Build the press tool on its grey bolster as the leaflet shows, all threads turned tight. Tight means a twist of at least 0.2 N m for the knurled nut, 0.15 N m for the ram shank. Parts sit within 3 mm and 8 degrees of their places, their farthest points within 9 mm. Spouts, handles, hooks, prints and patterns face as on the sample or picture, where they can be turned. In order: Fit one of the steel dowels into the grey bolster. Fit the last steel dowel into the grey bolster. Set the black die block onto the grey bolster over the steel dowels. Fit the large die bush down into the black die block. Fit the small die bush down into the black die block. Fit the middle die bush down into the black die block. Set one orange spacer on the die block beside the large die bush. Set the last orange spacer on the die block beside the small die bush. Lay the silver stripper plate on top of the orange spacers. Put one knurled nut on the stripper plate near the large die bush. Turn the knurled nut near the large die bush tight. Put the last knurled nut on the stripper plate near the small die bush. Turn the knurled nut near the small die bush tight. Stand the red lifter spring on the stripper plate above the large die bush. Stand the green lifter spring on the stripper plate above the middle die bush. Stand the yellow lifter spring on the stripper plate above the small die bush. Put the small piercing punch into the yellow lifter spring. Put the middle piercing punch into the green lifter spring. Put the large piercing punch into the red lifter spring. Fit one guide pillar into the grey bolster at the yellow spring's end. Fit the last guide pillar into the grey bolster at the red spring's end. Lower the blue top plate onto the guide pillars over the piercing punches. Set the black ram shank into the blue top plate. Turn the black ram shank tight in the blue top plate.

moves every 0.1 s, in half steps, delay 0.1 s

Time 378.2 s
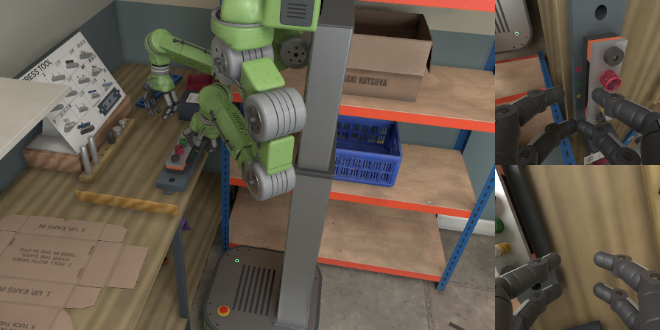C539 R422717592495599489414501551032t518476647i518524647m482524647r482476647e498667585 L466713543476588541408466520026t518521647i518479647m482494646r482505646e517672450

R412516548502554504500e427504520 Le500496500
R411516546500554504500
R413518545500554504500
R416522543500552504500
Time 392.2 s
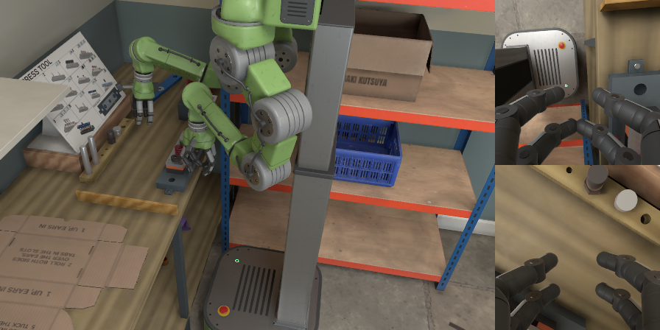C539 R408720588488599494462501593038t518473647i518527646m482527647r482473647e493675583 L468723522500600500404500527026t518521647i518479647m482494646r482505646e515675464

R409520542501504502500
R425532534502504504500
R448546526
R473548513
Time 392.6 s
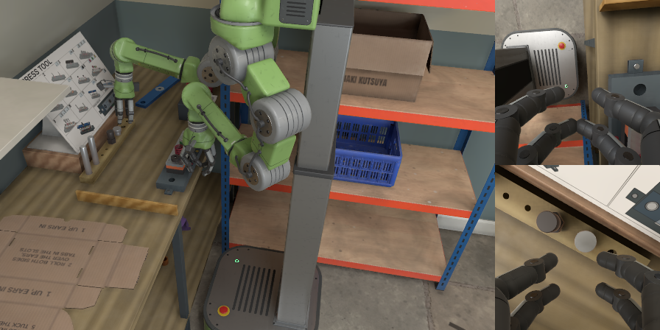C539 R390726596487599494465501594038t518473647i518527646m482527647r482473647e475671588 L467723523500600500404500528026t518521647i518479647m482494646r482505646e515675464

R490538503
R501522497501502502500
R504508498
hold
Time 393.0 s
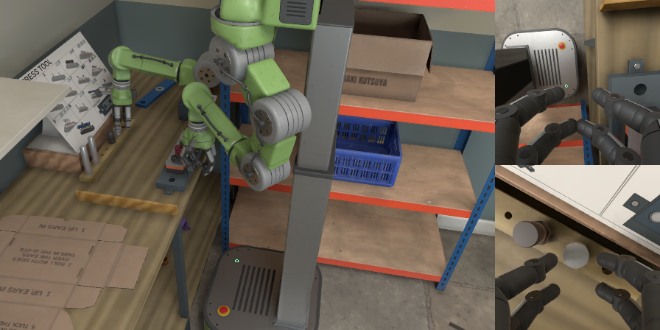C539 R387733597486599495466500594038t518473647i518527646m482527647r482473647e472672588 L468723522500600500404500528026t518521647i518479647m482494646r482505646e515675464

hold
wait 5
R504498498
hold
hold
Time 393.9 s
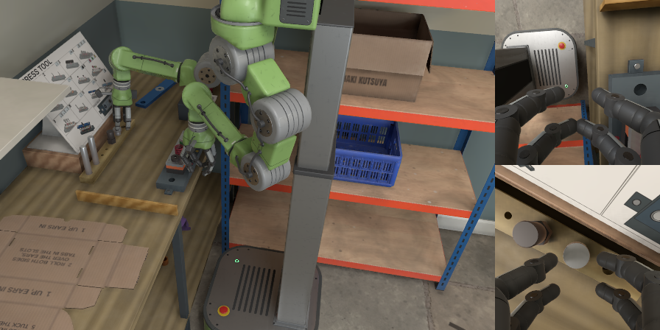C539 R387733597486599495466500594038t518473647i518527646m482527647r482473647e472672588 L468723522500600500404500528026t518521647i518479647m482494646r482505646e515675464

hold
R500508500
R500520500
R502524499
R502520499
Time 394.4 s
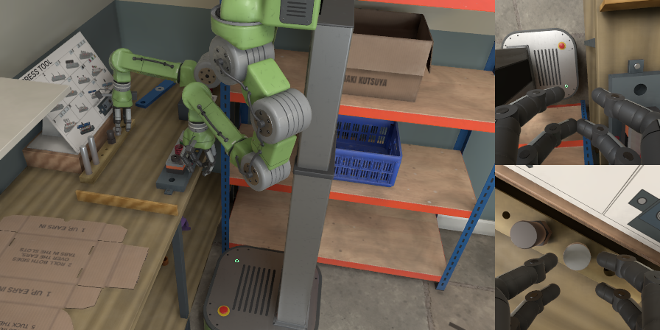C539 R387736597486599495466500594038t518473647i518527646m482527647r482473647e472673588 L468723522500600500404500528026t518521647i518479647m482494646r482505646e515675464

R503512501
hold
hold
hold
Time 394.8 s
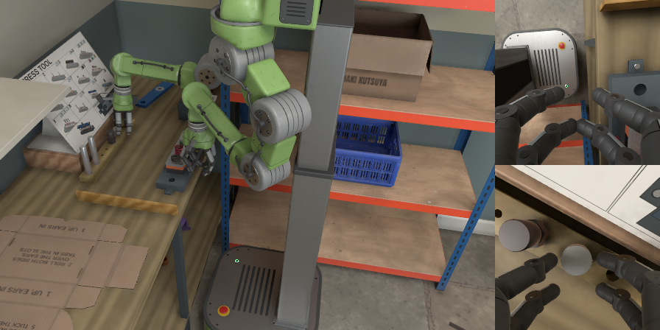C539 R387739597486599495466500594038t518473647i518527646m482527647r482473647e472673588 L468723522500600500404500528026t518521647i518479647m482494646r482505646e515675464

Rt500505500i500495500m500495500r500505500
R502500499
Rt500505500m500495500r500505500
Rt500505500i500495500m500495500r500505500
Rt500505500i500495500m500495500r500505500
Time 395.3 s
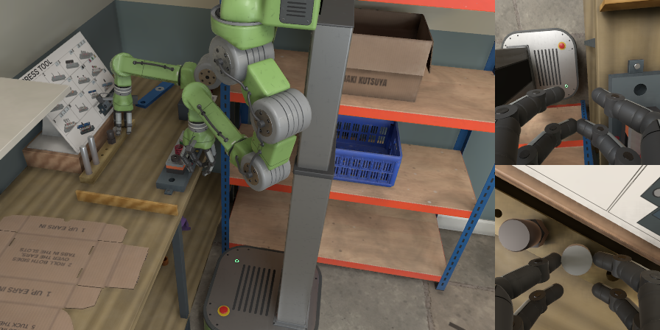C539 R387739597486599495466500594029t518478647i518523646m482522647r482478647e472673588 L468723522500600500404500528026t518521647i518479647m482494646r482505646e515675464

Rt500499500i500501500m500495500r500505500
Rt500499500m500495500r500505500
Rm500495500r500505500
Rm500495500r500505500
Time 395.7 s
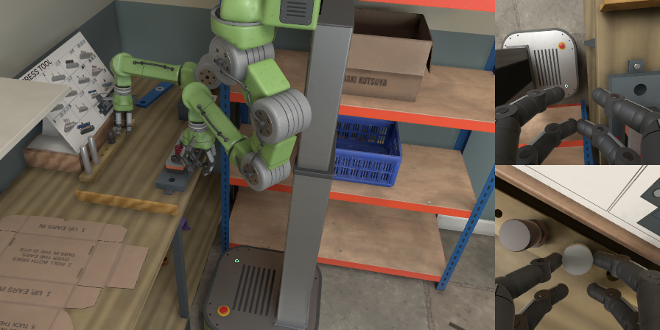C539 R387739597486599495466500594030t518478647i518523647m482516647r482483647e472673588 L468723522500600500404500528026t518521647i518479647m482494646r482505646e515675464

Rm500495500r500505500
Rm500495500r500505500
Rm500495500r500506500
Rm500495500r500506500
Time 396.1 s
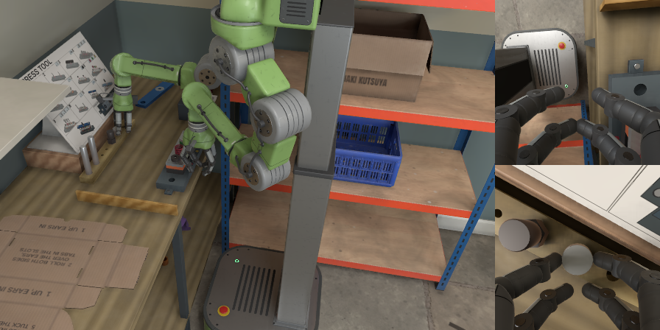C539 R387739597486599495466500594030t518478647i518524647m482511647r482489647e472673588 L468723522500600500404500528026t518521647i518479647m482494646r482505646e515675464

Rm500494500r500506500
Rt500505499i500495499m500495498r500504498
Rt500510497i500488497m500490495r500510495
Rt500514495i500482494m500484491r500516491
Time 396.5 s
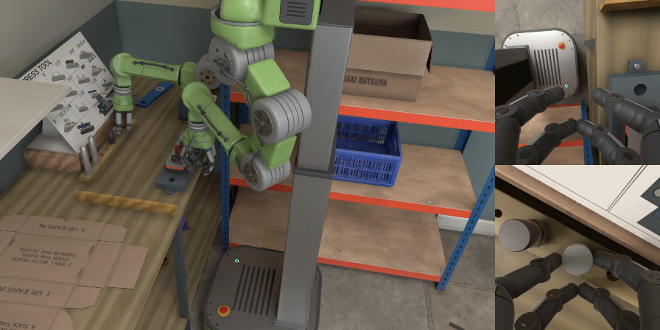C539 R387739597486599495466500594029t518478647i518523646m482507647r482493647e472673588 L468723522500600500404500528026t518521647i518479647m482494646r482505646e515675464

Rt500513495i500482494
hold
hold
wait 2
R502486499
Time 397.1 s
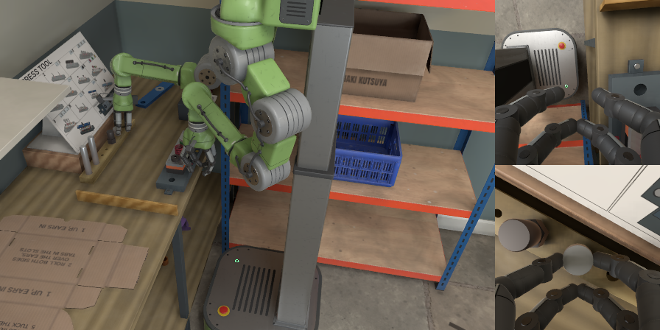C539 R387739597486599495466500594025t518480646i518521646m482505646r482494646e472673588 L468723522500600500404500528026t518521647i518479647m482494646r482505646e515675464

R502476499
R500470500
R502470499
R502478499
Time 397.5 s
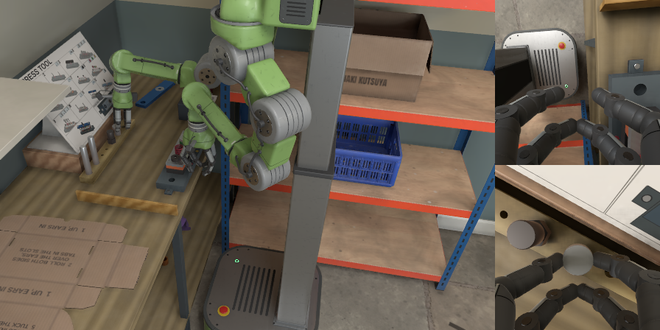C539 R387734597486599495466500594025t518480646i518521646m482505646r482494646e472672588 L468723523500600500404500528026t518521647i518479647m482494646r482505646e515675464

hold
hold
R508494494503488501500
R516490488504476500500
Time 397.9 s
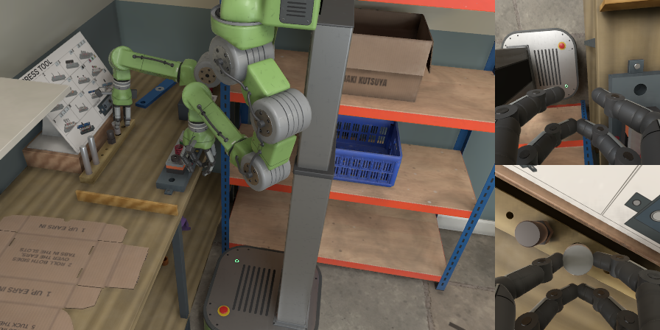C539 R387733597486599495465500594025t518481646i518521646m482505646r482494646e473672588 L468723522500600500404500528026t518521647i518479647m482494646r482505646e515675464

R524486481506462499500
R531484478505452497500
R536482473507444496500
R539480470509438496500
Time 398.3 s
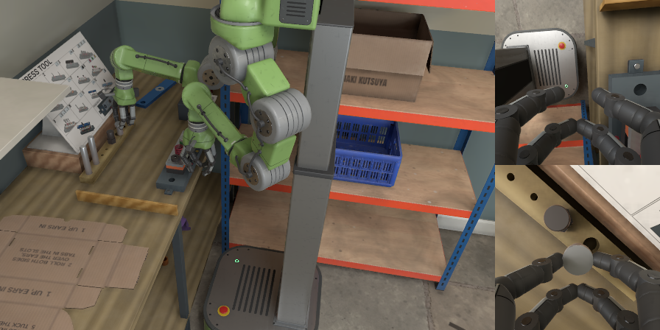C539 R393730593489599496439496579025t518480646i518521646m482505646r482494646e477673586 L468723522500600500404500528026t518521647i518479647m482494646r482505646e515675464

R540478467509436496500
R540478467507436496500
R540478467506434495500
R540478469505434496500
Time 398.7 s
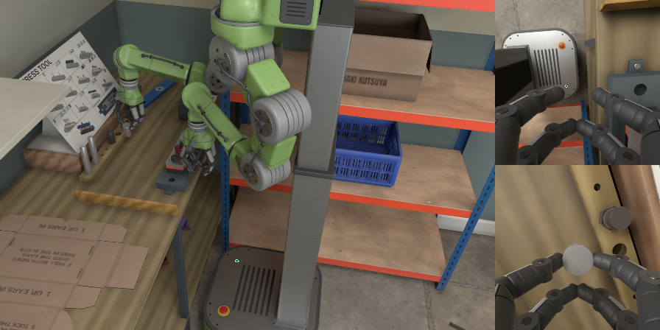C539 R400726587492600498412494547025t518480646i518521646m482505646r482494646e481674583 L468723522500600500404500528026t518521647i518479647m482494646r482505646e515675464

R540478469505436496500
R542480468504436494500
R540478467504434494500
R540478467504434494500
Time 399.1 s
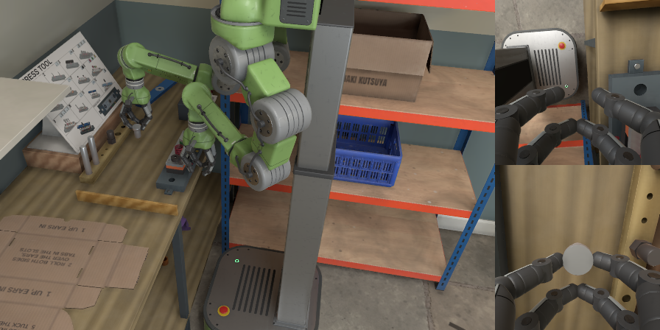C539 R409722580496600499400496501025t518480646i518521646m482505646r482494646e487674581 L468723522500600500404500528026t518521647i518479647m482494646r482505646e515675464

R540480467503436492500
R540480467501436493500
R540478469501434493500
R540478469501434493500
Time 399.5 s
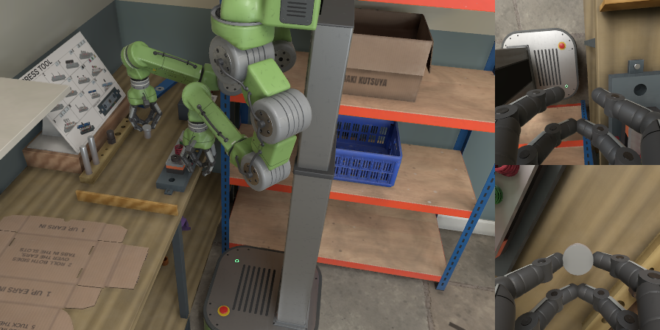C539 R417718573501600500411501454025t518480646i518521646m482505646r482494646e491674579 L467723522500600500404500528026t518521647i518479647m482494646r482505646e515675464

R541478466498436492500e522474494 Le500502500
R541480466498436492500
R540480469498434492500
R540480469496434491500 L502500499
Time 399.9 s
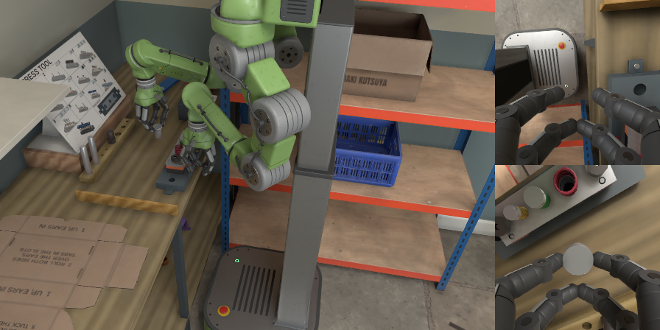C539 R426713565506600502449505414025t518481646i518521646m482505646r482494646e497669577 L468723522500600500404500528026t518521647i518479647m482494646r482505646e515676464

R540478467496436491500
R540480467496436491500
R540480469496436491500
R539482470496438491500
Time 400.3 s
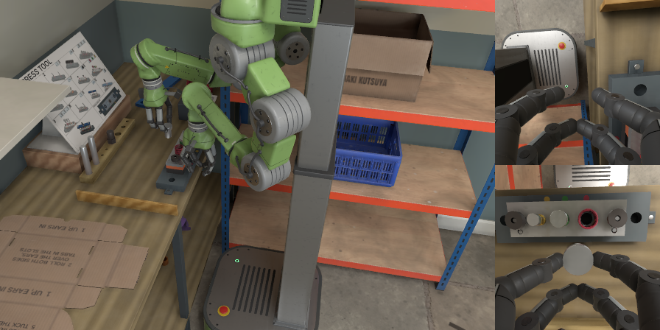C539 R434709559510599503490504401025t518481646i518521646m482505646r482494646e500667577 L468723522500600500404500528026t518521647i518479647m482494646r482505646e515676464

R535502472494444492500e517480498 Le500502500
R530524479495456494500
R516534488497474495500
R506534495
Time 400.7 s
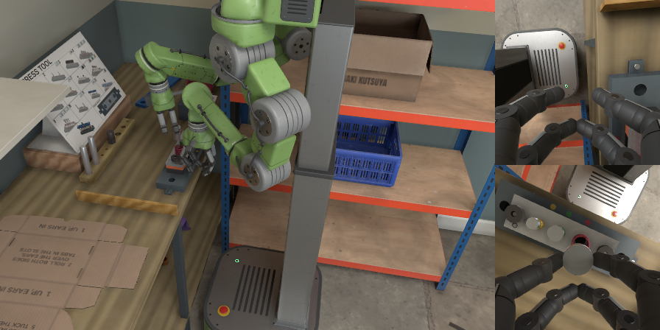C539 R441710554513599504530500405025t518481646i518521646m482505646r482494646e503664577 L468723522500600500404500528026t518521647i518479647m482494646r482505646e515676464

R502522499
hold
R501498502498500501500
hold
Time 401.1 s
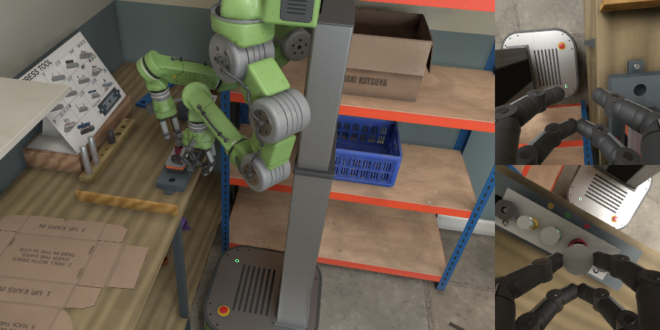C539 R442715553515599505534499406025t518481646i518521646m482505646r482494646e504667576 L467723522500600500404500528026t518521647i518479647m482494646r482505646e515676464

hold
R502498499
hold
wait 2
R502506499
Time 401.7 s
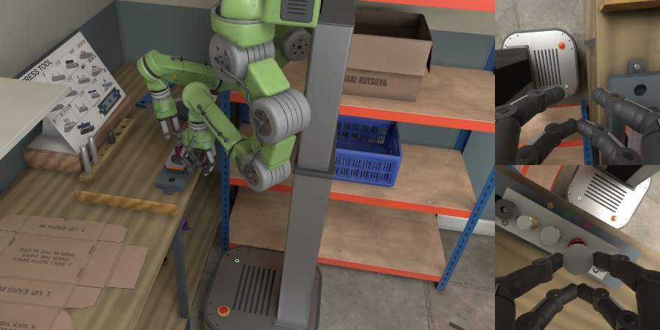C539 R442715553514599504534499406025t518481646i518521646m482505646r482494646e504668577 L468723522500600500404500528026t518521647i518479647m482494646r482505646e515676464

R502516499502500499500
R501520502
R501522502
R503526501
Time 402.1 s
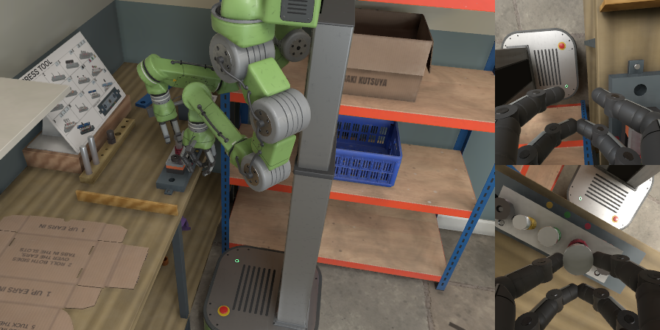C539 R442719553515599505534499406025t518481646i518521646m482505646r482494646e504670576 L468723522500600500404500528026t518521647i518479647m482494646r482505646e515676464

R503526501
R503520501
R500514500
R500508500
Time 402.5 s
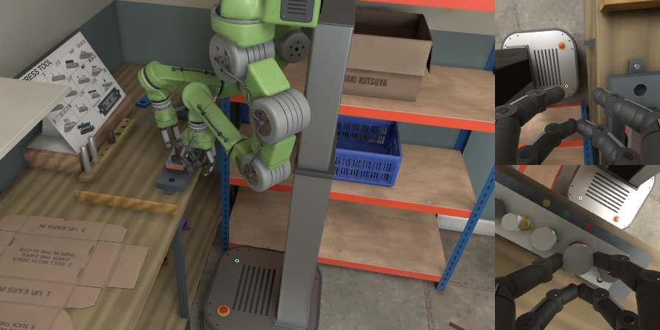C539 R442724553515599505534499406025t518481646i518521646m482505646r482494646e504673577 L468723522500600500404500528026t518521647i518479647m482494646r482505646e515676464

hold
hold
hold
hold
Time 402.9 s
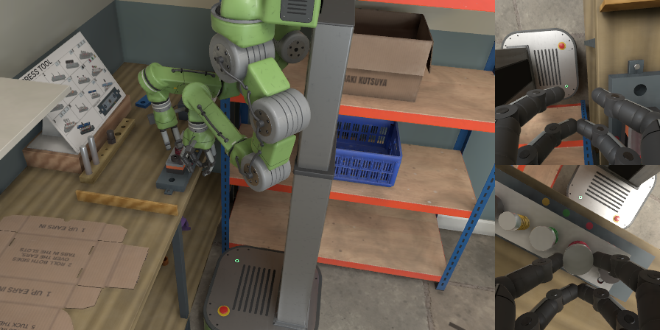C539 R442724553515599505534499406025t518481646i518521646m482505646r482494646e504674577 L468723522500600500404500528026t518521647i518479647m482494646r482505646e515676464

hold
hold
hold
hold
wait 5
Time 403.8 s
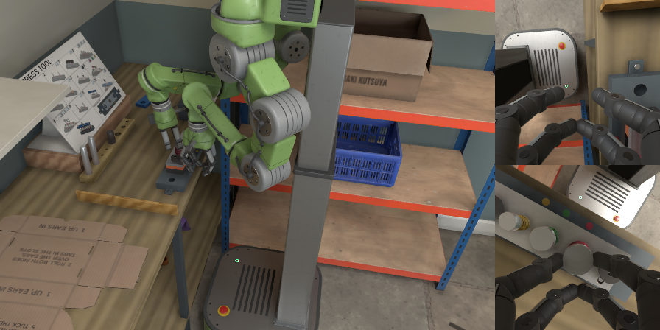C539 R442724553515599505534499406025t518481646i518521646m482505646r482494646e504674577 L468723522500600500404500528026t518521647i518479647m482494646r482505646e515676464

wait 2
R502502499
R502506499t500512496i500482493
R500506500e503498501
R501502502e503494501
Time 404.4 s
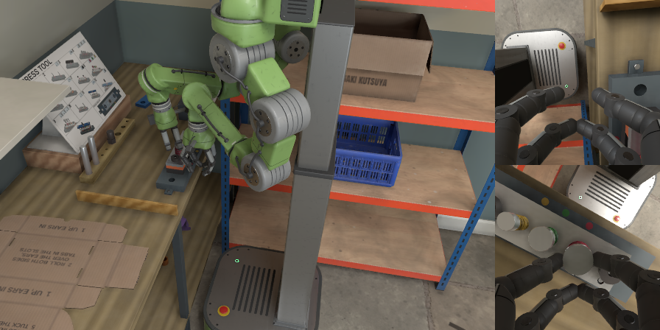C539 R442725553515599505534499406025t518480647i518521646m482505646r482494646e504674577 L468723522500600500404500528026t518521647i518479647m482494646r482505646e515676464

Re503496501
hold
hold
Rt500494500i500504500
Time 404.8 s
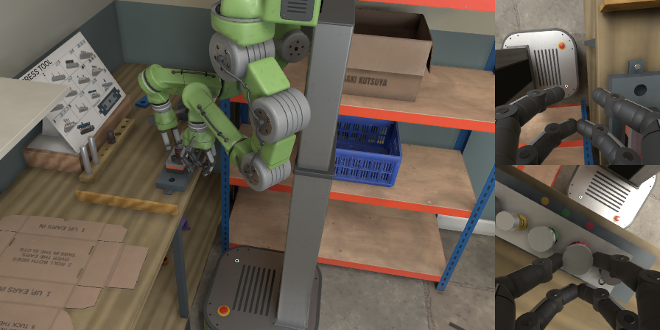C539 R442725553515599505534499406025t518480647i518521646m482505646r482494646e504673577 L468723522500600500404500528026t518521647i518479647m482494646r482505646e515676464

Rt500495499i500503499
hold
R502500499t500495499i500504499
Rt500497500i500503500
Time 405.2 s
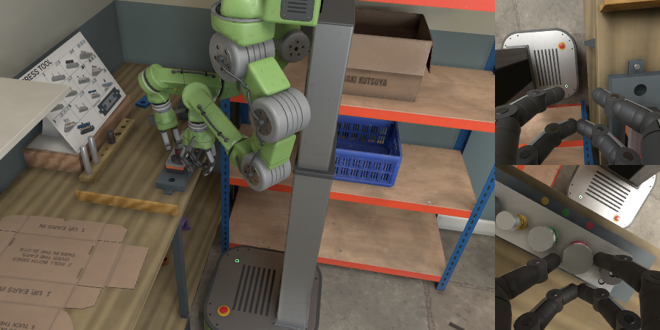C539 R442725553515599505534499406033t518475646i518524645m482505646r482494646e504673577 L468723522500600500404500528026t518521647i518479647m482494646r482505646e515676464

Rt500499501i500502502
Ri500500501
hold
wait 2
R501488502 Le499510503
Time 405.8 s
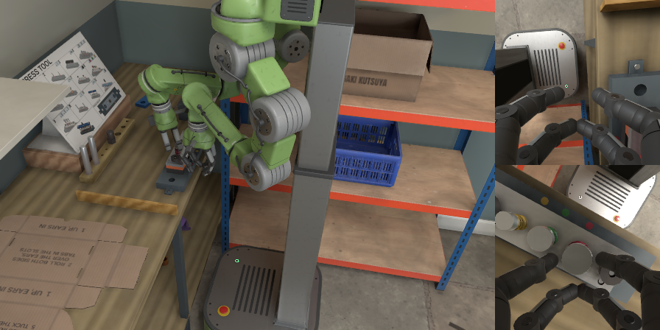C539 R442725553515599505534499406037t518474647i518526646m482505646r482494646e504673577 L468723522500600500404500528026t518521647i518479647m482494646r482505646e515676464

R501478502
R503472501
R502472499
R502484499
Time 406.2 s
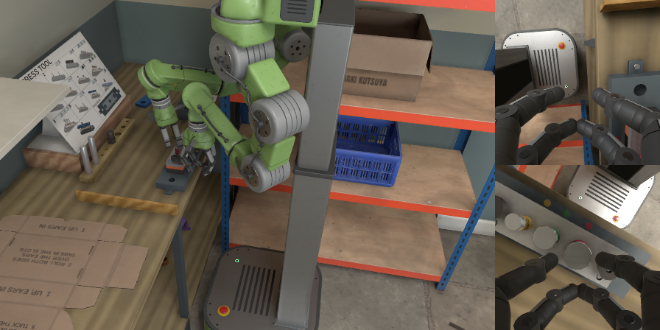C539 R442720553515599505534500406036t518474647i518526646m482505646r482494646e504670577 L468723522500600500404500528026t518521647i518479647m482494646r482505646e515677464

R500494500
hold
hold
hold
hold
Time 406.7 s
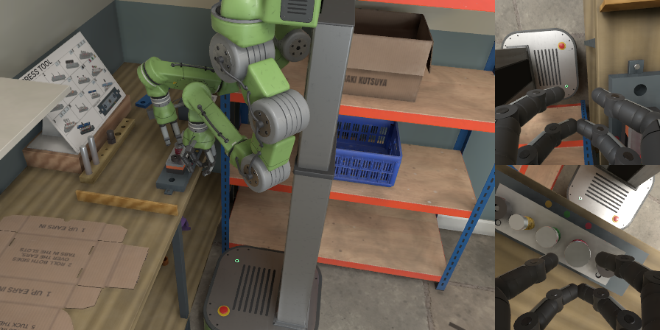C539 R442720553515599505534499406036t518474647i518526646m482505646r482494646e504670577 L468723522500600500404500528026t518521647i518479647m482494646r482505646e515677464

hold
R506484504 L485496505i500499500m500484501r500517501
R515470508499500503500 L464490513500502500500t500505500i500494500m500479501r500522501
R542474522498500505500 L440484523500504500500
R569486537496500506500 L419480531500506500500
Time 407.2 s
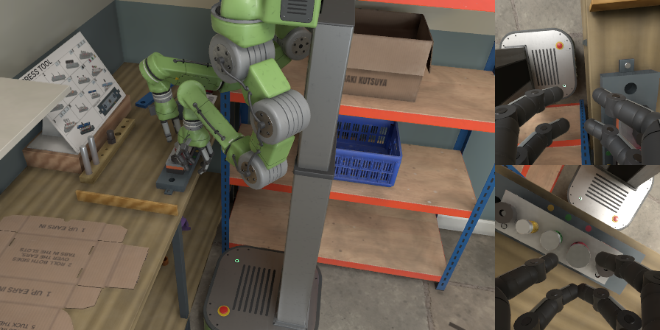C539 R446715555513599504534500406036t518474647i518526646m482505646r482494646e509668579 L460722525500600500404500529034t518525647i518475647m482477647r482523647e512677471

R588502548497500508500e605504538 L407476537500506500500t500502500r500504500
R594514552497500508500e614512538 L399474539499506503500
R597522553497500508500e620518535 L396474538499508503500e457494539
R594524552497500508500 L396474538501508502500
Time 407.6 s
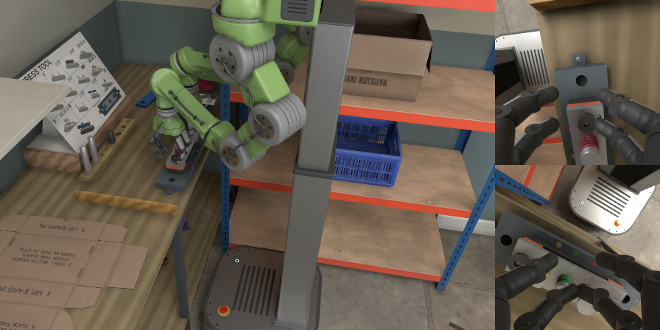C539 R462717564507600502534499406036t518474647i518526646m482505646r482494646e527670585 L442718532500600500406500533038t518527647i518473647m482473647r482527647e500676483

R590530547499500507500 L393472537500506500500
R578540540499500507500 L393472537500506500500
R554556529 L396474538501508502500
R531566518 L394474539499508503500
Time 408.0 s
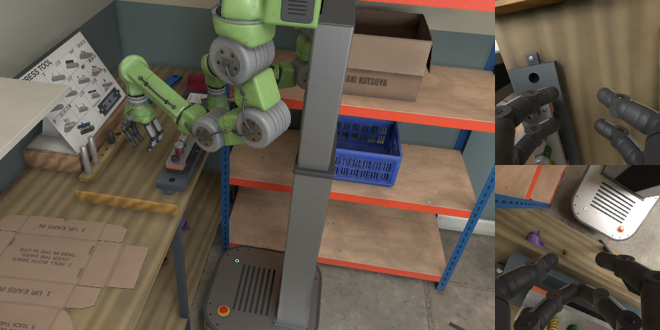C539 R480724574500600500534500406036t518474647i518526646m482505646r482494646e552671589 L419712540501600500407501538038t518527647i518473647m482473647r482527647e482670496

R514568506500500500500 L394476539499506503500
R505564502 L393476537502506504500
R502562499 L396474538502508504500
R502562499 L398476537502508504500
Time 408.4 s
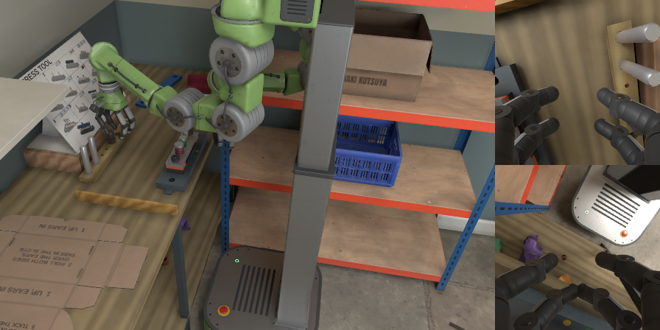C539 R482740575501600500534500406036t518474647i518526646m482505646r482494646e558674589 L394706549501600499410501543038t518527647i518473647m482473647r482527647e457660510

R502562499 L409494533502506504500
R502560499 L425514528502504504500
R504550498 L457530517
R503538496 L486534507
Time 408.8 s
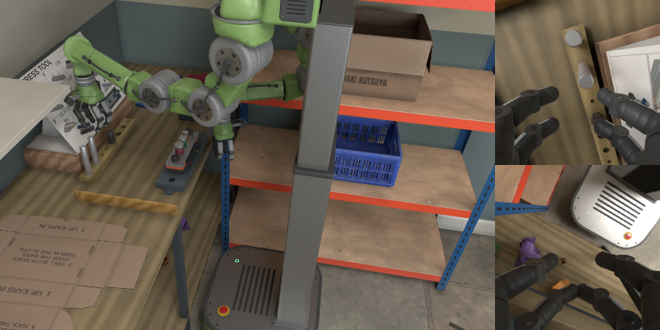C539 R482753576501600500534500406036t518474647i518526646m482505646r482494646e557677589 L377708554501600499411501546038t518527647i518473647m482473647r482527647e444653516

R503520496 L500526500
Re506522499
hold
hold
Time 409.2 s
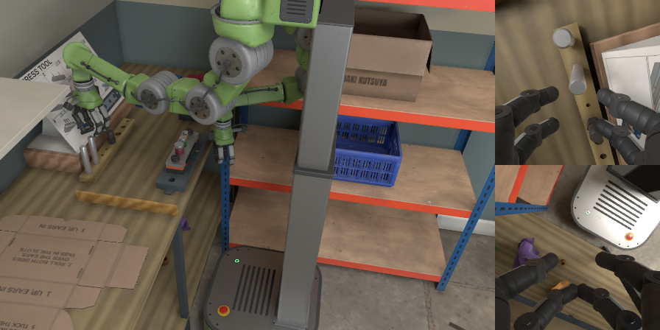C539 R483756575500600500534500406036t518474647i518526646m482505646r482494646e557679589 L377711555500600500411500546038t518527647i518473647m482473647r482527647e444655516

hold
hold
hold
hold
hold
